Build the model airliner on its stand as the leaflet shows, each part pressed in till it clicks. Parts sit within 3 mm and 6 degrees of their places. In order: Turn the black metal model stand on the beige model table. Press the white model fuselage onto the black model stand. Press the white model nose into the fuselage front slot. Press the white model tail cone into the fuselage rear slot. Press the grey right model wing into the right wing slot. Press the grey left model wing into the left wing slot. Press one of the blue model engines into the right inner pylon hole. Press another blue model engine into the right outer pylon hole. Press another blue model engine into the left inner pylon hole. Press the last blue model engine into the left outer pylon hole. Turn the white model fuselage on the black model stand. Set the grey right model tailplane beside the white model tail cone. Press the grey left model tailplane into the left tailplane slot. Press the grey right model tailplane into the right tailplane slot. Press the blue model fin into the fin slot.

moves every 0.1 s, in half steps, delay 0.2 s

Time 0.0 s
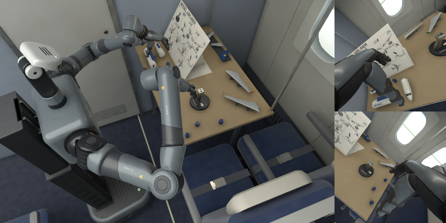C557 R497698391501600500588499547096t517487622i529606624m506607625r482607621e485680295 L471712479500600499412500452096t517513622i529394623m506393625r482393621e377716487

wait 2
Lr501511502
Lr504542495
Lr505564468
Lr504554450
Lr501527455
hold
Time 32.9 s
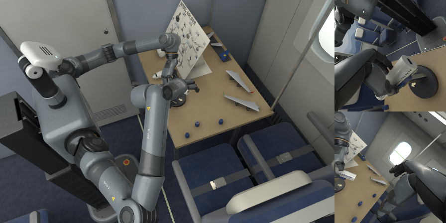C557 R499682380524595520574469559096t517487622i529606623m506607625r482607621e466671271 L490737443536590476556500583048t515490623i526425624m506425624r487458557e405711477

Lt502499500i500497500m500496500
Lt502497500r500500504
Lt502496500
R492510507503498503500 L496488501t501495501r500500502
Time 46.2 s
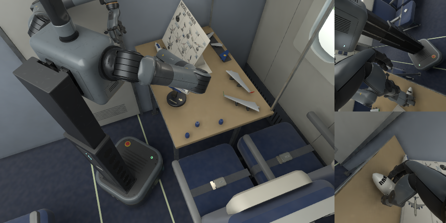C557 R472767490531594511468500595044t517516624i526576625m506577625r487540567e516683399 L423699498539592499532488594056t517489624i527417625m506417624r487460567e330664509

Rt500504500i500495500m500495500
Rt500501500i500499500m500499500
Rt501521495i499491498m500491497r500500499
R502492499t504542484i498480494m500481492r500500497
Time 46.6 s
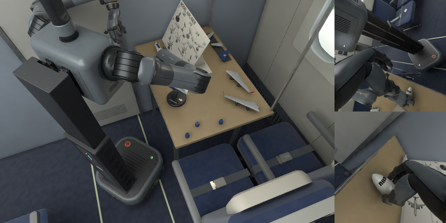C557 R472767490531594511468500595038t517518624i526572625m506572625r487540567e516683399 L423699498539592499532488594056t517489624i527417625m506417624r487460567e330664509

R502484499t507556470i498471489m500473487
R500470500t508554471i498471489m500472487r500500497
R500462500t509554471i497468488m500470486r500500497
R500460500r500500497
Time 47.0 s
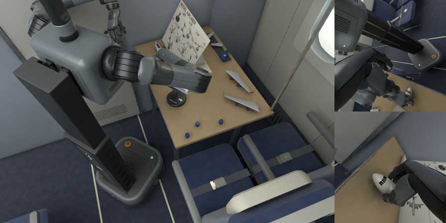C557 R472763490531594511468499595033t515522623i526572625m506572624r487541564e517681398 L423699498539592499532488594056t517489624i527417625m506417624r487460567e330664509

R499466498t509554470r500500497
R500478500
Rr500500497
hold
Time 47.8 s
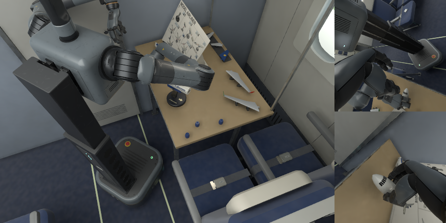C557 R474754491529595508474500596033t515522623i526571625m506572624r487541557e520677399 L423699498539592499532488594056t517489624i527417625m506417624r487460567e330664509

R542446510484542521500r500502499 L532510476497502497500
R548446502482546521500 L543514467491506493500
R550448497482548521500 L548516463485508488500
R550452492482550520500 L549518461484508485500
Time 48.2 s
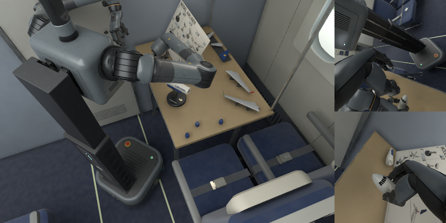C557 R482742491513599489504510599033t516522623i526571625m506572624r486543556e522672399 L430702492542590494534491594057t517490624i527416625m506416624r487460567e335668510

R546456487482550520500 L551518460484508485500
R547458483483552519500 L556522456484510485500
R547462478485552516500 L563524451484512485500
R546466475484552514500 L570526447484514485500
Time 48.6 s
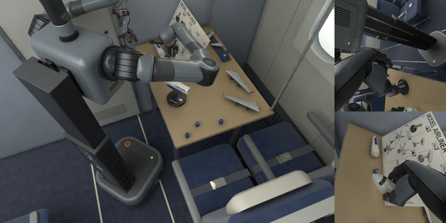C557 R491734488494597477534523591033t516522623i526571625m506572624r486543556e523668397 L441705484550585481539498592057t517490624i527416625m506416624r487460567e344676509

R545468473484554514500 L577530442486514484500
R545472471484554514500 L578534439488514485500e574532488
R544474469485552512500 L577536438491516486500
R543474467484552510500 L578538439494516489500
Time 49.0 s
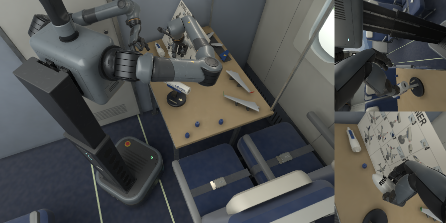C557 R500727482473592473563538568033t516522623i526571625m506572624r486543556e525664393 L457712472556576467548503587057t517490624i527416625m506416624r487460567e359684507

R542476463484554510500 L578540439497516491500
R541480461484554510500 L571544444499512492500
R541480461486554507500 L561546450500508494500
R539482460485554506500 L543540465
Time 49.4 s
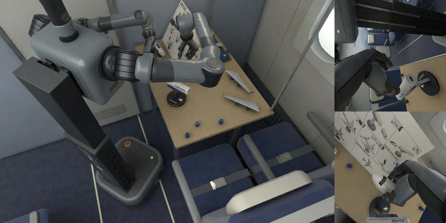C557 R508722475456587478580549534033t516522623i526571625m506572624r486543556e526660389 L474720459556571458558502581057t517490624i527416625m506416624r487460567e377689501

R534484460483554506500 L525532480501500497500
R534484458483554506500 L510518492
R534486458484552504500
R533490456484554504500
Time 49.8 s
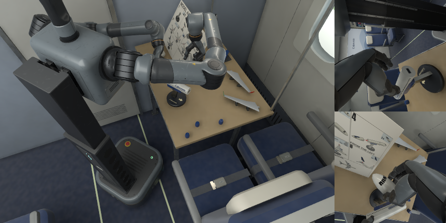C557 R517717465444582491583555489033t516522623i526571625m506572624r486543556e526657384 L481728453557570457560501580057t517490624i527416625m506416624r487460567e383691497

R531490457484554504500
R530492455484554502500
R528494454481554501500t511554469e497494475
R524496455481552501500e497498480
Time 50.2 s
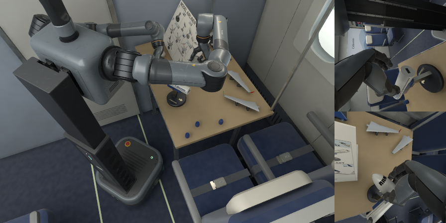C557 R523716457441581503571554455033t516522623i526571625m506572624r486543556e526654378 L481727454557570457560501580057t517490624i527416625m506416624r487460567e383691497

R524498455481552501500
R521500454481554501500
R519502453481554501500
R517506453480552499500
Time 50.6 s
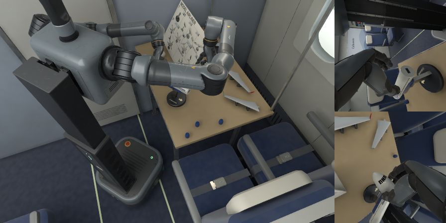C557 R528715448445582516546546424033t520522624i526572625m506570624r486543556e526653374 L481727454557570457560501580057t517490624i527416625m506416624r487460567e383691497

R515508454478552499500t505554469i497467487
R511512455478552499500
R509516456478552497500
R503520456476552498500
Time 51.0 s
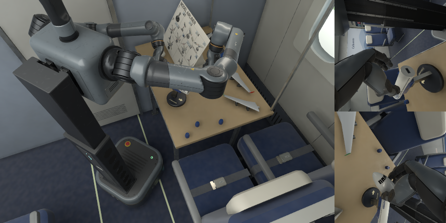C557 R532717438453585524512533406033t519522623i526572625m506571624r486543556e525651369 L481727454557570457560501580057t517490624i527416625m506416624r487460567e383691497

R499526458477550500500
R493534458477548500500
R486542461478546499500
R479548465480540499500
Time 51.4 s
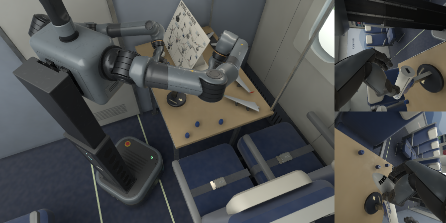C557 R532723429463590525476516404033t519522623i526572625m506571624r486543556e524652365 L481727454557570457560501580057t517490624i527416625m506416624r487460567e383691497

R474550469481536501500
R473546478483532500500
R476538486485528499500
R480526492487524500500
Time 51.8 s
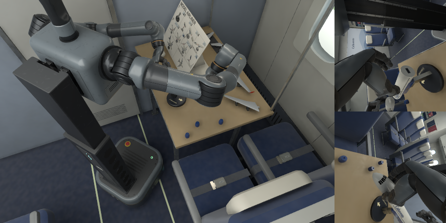C557 R527735422471593521447502415033t519522623i526572625m506571624r486543556e522655363 L481727454557570457560501580057t517490624i527416625m506416624r487460567e383691497

R486516497490518502500
R493508498494510500500
hold
Rt506554469i497468487
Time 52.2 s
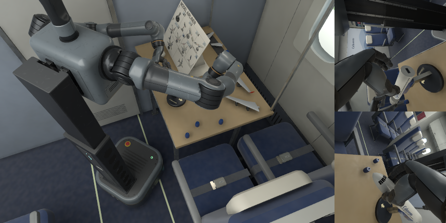C557 R525738421473595518438497421033t519522623i526572625m506571624r486543556e522657363 L481727454557570457560501580057t517490624i527416625m506416624r487460567e383691497

hold
L500504500
R498498501501494497500 L504518499
R494498502504490494500 L509532497
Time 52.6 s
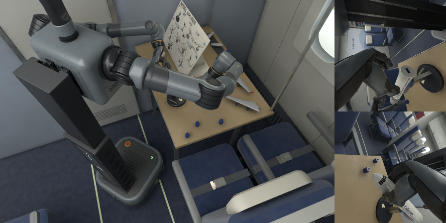C557 R525738421473595518438497421033t517521623i526571625m506571624r486543556e522657363 L481728454557570457560501580057t517490624i527416625m506416624r487460567e383691497

R494498502505488492500 L511538496
R496500501504490494500 L509536495
R498500501501494497500 L507530495503500501500
L507522495t500498500i500503500m500503500
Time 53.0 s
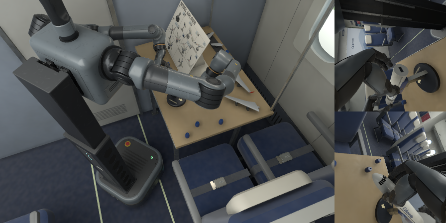C557 R524738422476595519445502417033t517521623i526571625m506571624r486543556e522656362 L483736453557570457560501580057t517490624i527416625m506416624r487460567e385693495

L505514496500500500500t500496500i500505500m500505500
L503508497
R498498501 Lt500496500i500505500m500505500
Lt500496500i500505500m500505500
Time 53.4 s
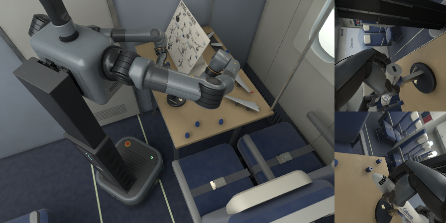C557 R524738422476595518445502416033t517521623i526571625m506571624r486543556e522656362 L484739452557570457560501580050t517487624i527420625m506420624r487460567e387693493

Lt500496500i500505500m500505500
Lt500496500i500505500m500505500
R500500500 Lt500496500i500505500m500505500
Lt500496500i500499500m500505500
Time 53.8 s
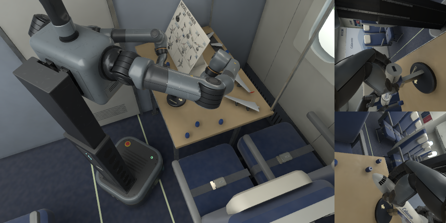C557 R524738422476595518445502416033t517521623i526571625m506571624r486543556e522656362 L484739452557570457560501580041t517483624i526425625m506426624r487460567e387693493

Lt500495500i500499500m500499500
Lt500489498i500506499m500505499r500500499
Lt503469490i499518496m500515494r500500497
Lt505459483i498524493m500522491
Lr500500497
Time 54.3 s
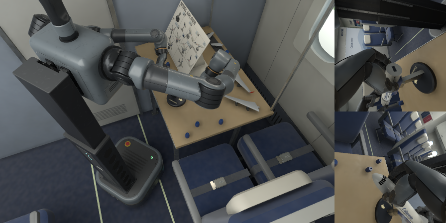C557 R524738422476595518445502416033t517521623i526571625m506571624r486543556e522656362 L484739452557570457560501580036t517479624i526425625m506427625r487460566e387693493

Lt505459482i498525493m500523491r500500497
Lt506457482i498526493m500524491r500500497
R498500501500502500500 Lt506456480i498526492r500500497
R496500501500506500500 Lt507453477i498528491m500525489r500500497
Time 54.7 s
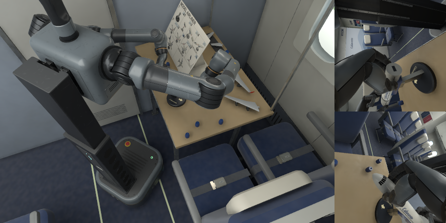C557 R524738422476595518445502417033t517521623i526571625m506571624r486543556e522656362 L484739452557570457560501580033t516477623i526427625m506429624r487460561e387693493

R491500505 Lt508449472i498530489m500527487
R488500509 Lt508446470i497531488m500529486r500499497
R487500511
R486500509
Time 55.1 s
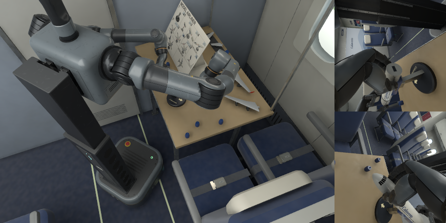C557 R522738423476595519443502418033t517521623i526571625m506571624r486543556e522656362 L484739452557570457560501580033t516477623i526427625m506429624r487459559e387693493

R491498505 Lt509447470r500499499
hold
hold
hold
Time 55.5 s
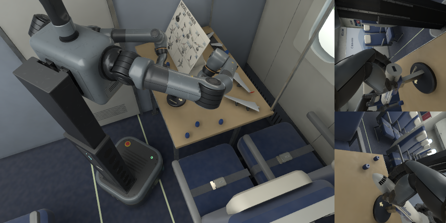C557 R521738424476595519443502418033t517521623i526571625m506571624r486543556e522657363 L484739452557570457560501580033t516477623i526427625m506429624r487458557e387693493

R493500505501500502500 L503500497
R490500508 L506500493
R487500511t506555470 L510500492
R483500513 L513500489
R482500515t507555469i497469488 L517502487
R480500516 L518502485
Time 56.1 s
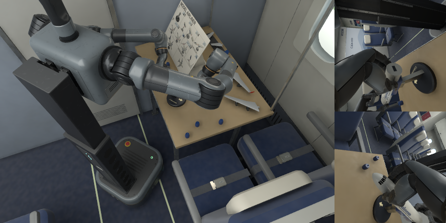C557 R520738424477596518443502418033t518521623i526571625m506571624r486543556e522657363 L484739452556571457560501580032t517477623i526427625m506429624r487458557e388693493

R481500518 L520502484
R480502516
R480502516 L519502482
hold
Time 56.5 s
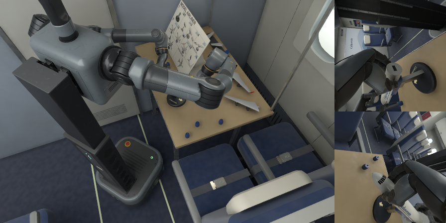C557 R520738424477596518443502418033t520521623i526572625m506571624r486543556e522657363 L484739452556571457560501580032t517476623i526427625m506429624r487458557e388693493

R487502511 L513502489
R492500507 L508502493e501498502
R497502503 L503502497
R502502499 L498502501
R504500499 L496502501
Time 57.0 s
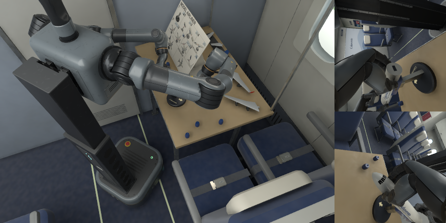C557 R520738424476595519443502418033t519521623i526571625m506571624r486543556e522657363 L484739452556571457560500580032t517477623i526427625m506429624r487458557e388693494

L496502501
R501500497
hold
hold
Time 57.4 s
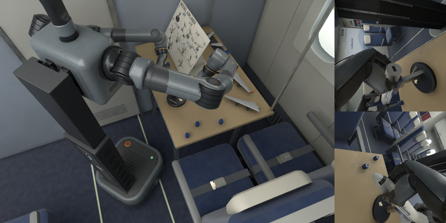C557 R520738424475595519443502418033t518521623i526571625m506571624r486543556e522657363 L484739452557570457560501580033t516477623i526427625m506429624r487458557e387693494

Lt503469490i499517496m500515495
Lt501500500i500501500m500501500
Lt500501500i500499500m500499500
Lt500501500i500498500m500499500
Lt500500499i500498500m500498500
L499500503t501501500i500498500m500498500
Lt501509500i501492500m500492500r500501504
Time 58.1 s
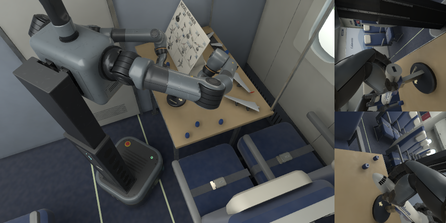C557 R520738424475595519443502418033t518521623i526571625m506571624r486543556e522657363 L484739452557570457560501580038t516480624i526425625m506426625r487458557e387693494

Rt509555469 Lt501514500i501489500m500486500r500502506
Lt500509500i501491500m500489500r500502507
Lt500503500i500497500m500496500r500501506
Li500502500m500503500
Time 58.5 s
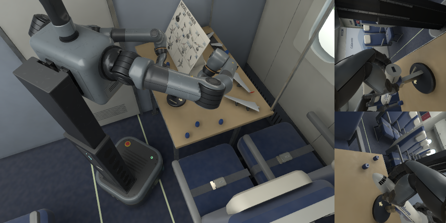C557 R520738424475595519443502418033t518521623i526571625m506571624r486543556e522657363 L484739453557570457560501580057t517490624i527416625m506416625r487459561e387693494

Li500503500
L496490501t500499500r500500501
L491472505
L486458509r500500501
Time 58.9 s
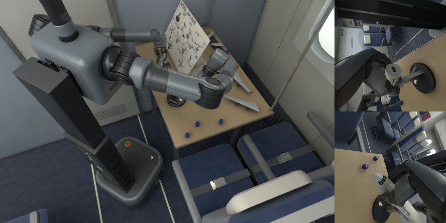C557 R520738424475595519443502418033t518521623i526571625m506571624r486543556e522657363 L483738453557570457560501580057t517490624i527417625m506417625r487460566e386693494

L483452513
L490452514498492505500t500501500i500499500m500499500
L503458514491476512500
L514466520487462517500
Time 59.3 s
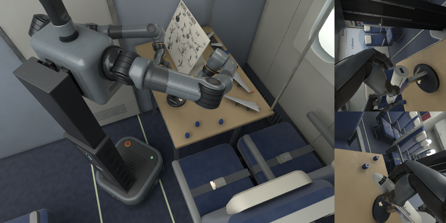C557 R520738424475595519443502418033t518521623i526571625m506571624r486543556e522657363 L480728455557571458558502582057t517490623i527417625m506417625r487460567e383691498

L515472531486454520500
L516478543485450523500e474496512
L515486552483450523500e473496512
L513492559482450521500e472498510
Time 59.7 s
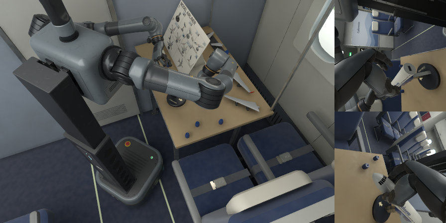C557 R520738424475595519443502418033t518521623i526571625m506571624r486543556e522657363 L483722462558576469527517595058t517491623i527416625m506416625r487460567e378691499

Rt510555468 L510498562484448521500
L508502569485448523500
L507510572483450523500
L505514577483450523500
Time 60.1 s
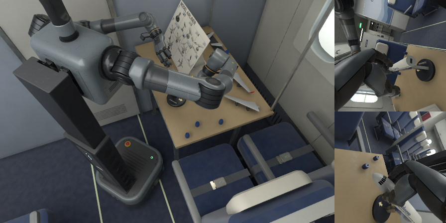C557 R520738424475595519443502418033t519521623i526571625m506571624r486543556e522657363 L485721477554582481487531594058t517491623i527416625m506416625r487460567e372690501

L502518582485450523500
R504500499 L499522584485450523500
L493528586485448523500
L491530586485448523500
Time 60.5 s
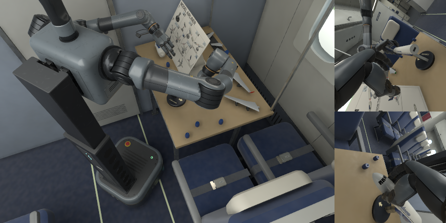C557 R520738424475595519443502418033t519521623i526571625m506571624r486543556e522657363 L485725494545589488448536577058t517491623i527416625m506416625r487460567e368690503

L489534587485450523500e483488511
L485538587485450523500
L480540586485448523500
L478542585485448523500
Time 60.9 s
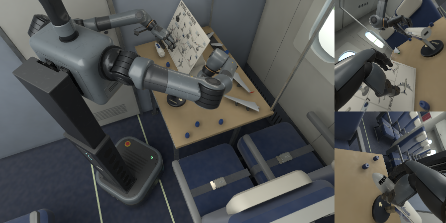C557 R520738424475595519443502418033t519521623i526571625m506571624r486543556e522657363 L482733514533594492418532547058t517491623i527416625m506416625r487460567e364688504

L475546582486448524500
L471550577486450524500
L469552571485450523500
L470554562485450523500
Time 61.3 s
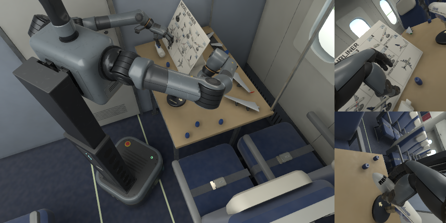C557 R520738424475595519443502418033t519521623i526571625m506571624r486543556e522657363 L476743531519598490402520509058t517491623i527416625m506416625r487460567e363687505

L470554552487454522500
L477546536489462517500
L484536521492470514500
L491522510495482508500
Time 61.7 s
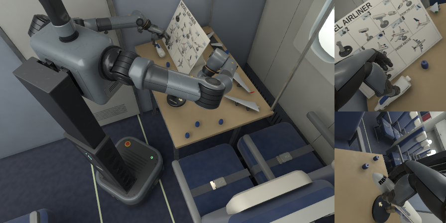C557 R520738424475595519443502418033t519521623i526571625m506571624r486543556e522657363 L469753542509598484403506478058t517491623i527416625m506416625r487460567e365689504

L497510503499492504500
L500502500
hold
hold
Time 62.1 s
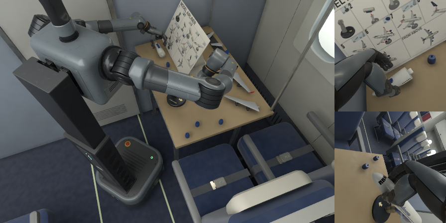C557 R520738424475595519443502418033t519521623i526571625m506571624r486543556e522657363 L467757544506598482406500466058t517491623i527416625m506416625r487460567e366690503

L504514492499500498500
L506528487501500496500
L507532485
L507526489
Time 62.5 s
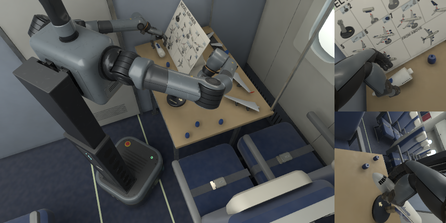C557 R520738424475595519443502418033t519521623i526571625m506571624r486543556e522657363 L468759543507598482406500466058t517491623i527416625m506416625r487460567e366691502

L506524493
L504520494t500497500i500502500m500503500
L501514497t500495500i500505500m500505500
L501508497t500495500m500505500
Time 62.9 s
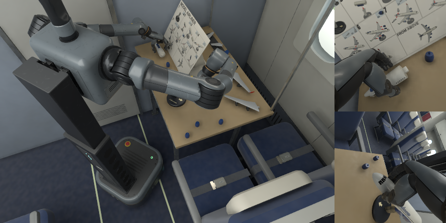C557 R520738424475595519443502418033t519521623i526571625m506571624r486543556e522657363 L469765541508598482406502466058t517491623i527416625m506416625r487460567e368693500

Lt500495500i500505500m500505500
Lt500496500i500505500m500505500
L500500500t500496500i500505500m500505500
Lt500496500i500505500m500506500
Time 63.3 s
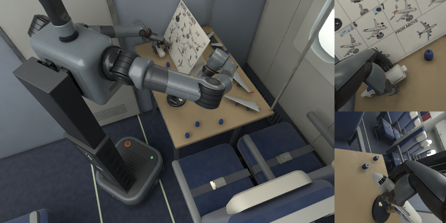C557 R520738424475595519443502418033t519521623i526571625m506571624r486543556e522657363 L469766541508598482406502466045t517485624i526422625m506423625r487460567e368693500

Lt500496500i499506500m500506500
Lt500496500i499506500m500506500
Lt500501500i500503500m500500499
Lt502478495i499510497m500510496r500500499
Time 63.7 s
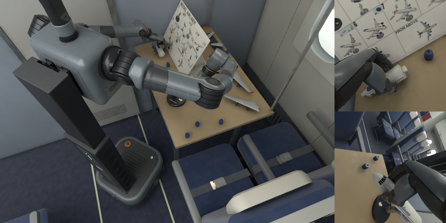C557 R520738424475595519443502418033t519521623i526571625m506571624r486543556e522657363 L469766541508598482406502466038t517482624i526427625m506428625r487460567e368693500

L502492499t504457483i498520493m500520491r500500497
L502482499t508443470i498529489m500527487
L500468500t508445471m500527487r500500497
L500462500i497530489m500529487r500500497
